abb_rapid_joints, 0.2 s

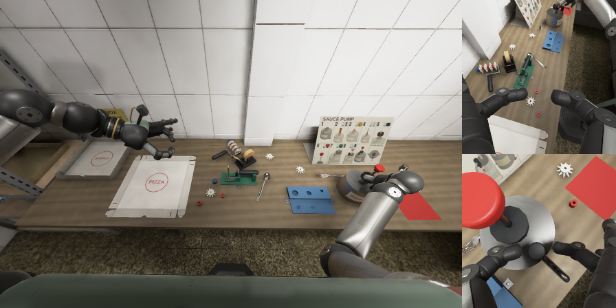R joints 15 8 46 92 15 -72 68, 496 -676 1014, 40 -42 -81, -68 -73 4, 38, tips 0 -30 129, 23 89 140, 0 25 131, -23 88 140. L joints 46 73 -31 120 -63 27 155, 482 192 1287, 18 -79 -59, -98 -22 0, 29, tips 0 25 129, 23 -101 130, 0 -22 131, -23 -103 129. Torso joints 930. Base. Camera 132 1 1653, 65 1 -76, 1 -100 0
T_ROB_R: MoveAbsJ [15.4,8.0,46.2,92.4,15.3,-72.3,68.3], vmax, fine, tool0;
T_ROB_R: g_MoveTo 37.6;
T_ROB_R: Set_thumb [0.0,-30.3,128.8];
T_ROB_R: Set_index [23.0,88.5,139.5];
T_ROB_R: Set_middle [0.0,24.9,130.6];
T_ROB_R: Set_ring [-23.0,88.1,139.7];
T_ROB_L: MoveAbsJ [46.3,72.8,-31.1,119.9,-62.6,27.0,155.0], vmax, fine, tool0;
T_ROB_L: g_MoveTo 29.0;
T_ROB_L: Set_thumb [0.0,24.6,128.5];
T_ROB_L: Set_index [23.0,-101.4,130.4];
T_ROB_L: Set_middle [0.0,-22.2,130.6];
T_ROB_L: Set_ring [-23.0,-102.6,129.2];
Set_torso [930.1];
Set_base [0.0,0.0,0.0];

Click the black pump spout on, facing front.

T_ROB_R: MoveAbsJ [14.4,8.4,44.5,96.1,17.3,-75.1,68.8], vmax, fine, tool0;
T_ROB_R: g_MoveTo 40.6;
T_ROB_R: Set_thumb [0.0,-30.0,128.7];
T_ROB_R: Set_index [23.0,99.9,131.1];
T_ROB_R: Set_middle [0.0,27.8,130.5];
T_ROB_R: Set_ring [-23.0,100.0,131.3];
T_ROB_L: g_MoveTo 29.7;
T_ROB_L: Set_thumb [0.0,25.2,128.6];
T_ROB_L: Set_index [23.0,-102.5,129.3];
T_ROB_L: Set_middle [0.0,-22.4,130.7];
T_ROB_L: Set_ring [-23.0,-101.9,130.0];
Set_base [0.0,0.2,0.0];
